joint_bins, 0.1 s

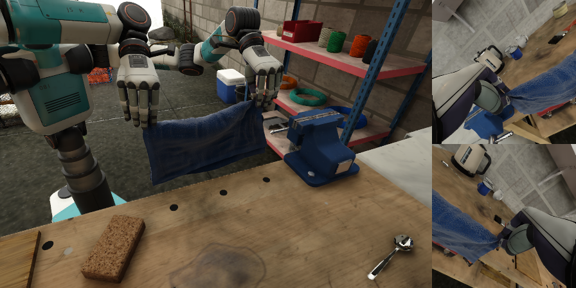R joints 128 15 -103 98 72 -107 107, 574 -41 325, 15 -24 -96, 80 -54 26, 0, tips 13 40 122, 21 48 119, 2 51 125, -12 48 119, -28 50 106. L joints 89 36 -47 73 75 -71 -6, 725 179 325, 21 -15 -97, -80 54 -26, 0, tips 14 -37 121, 22 -52 120, 4 -51 124, -13 -48 119, -28 -50 106. Torso joints 275. Camera 915 -318 566, -44 69 -58, 84 55 2

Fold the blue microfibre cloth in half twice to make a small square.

128 128 128 128 128 128 128 0 128 128 128 128 128 128 128 128 128 128 128 128 128 128 128 128 128 128 128 128 128 128 0 128 128 128 128 128 128 128 128 128 128 128 128 128 128 128 128
